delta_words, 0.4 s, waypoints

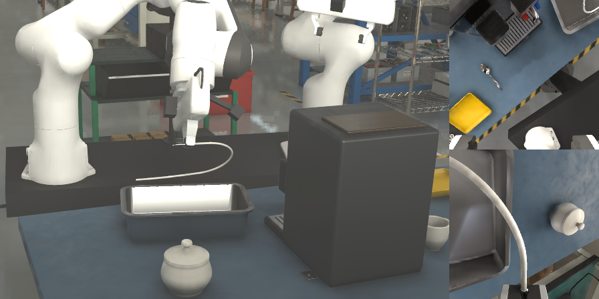R -57 450 1393, -2 88 -47, 22 -46 -86, 5. L 251 261 1564, -11 99 -6, -94 -9 34, 80. Camera 652, 1 32 95, 100 -3 0

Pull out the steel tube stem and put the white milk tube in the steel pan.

R down 109 away 2 tipaway 16 cw 7 tipright 2 close 5 L right 0
